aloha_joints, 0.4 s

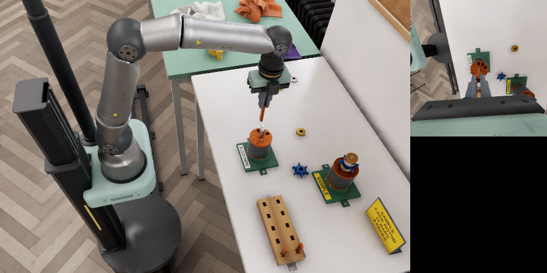R joints 16 12 9 90 -2 78 85, 508 -65 246, 0 0 -100, 100 -2 0, 7. Torso joints 440. Base. Camera 176 -701 976, 14 60 -79, 97 -23 0
[0.273, 0.204, 0.162, 1.573, -0.036, 1.370, 1.485, 0.06, 0.440, 0.000, 0.000, 0.000]

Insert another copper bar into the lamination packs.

[0.266, 0.221, 0.158, 1.672, -0.038, 1.253, 1.491, 0.00, 0.440, 0.000, 0.000, 0.000]
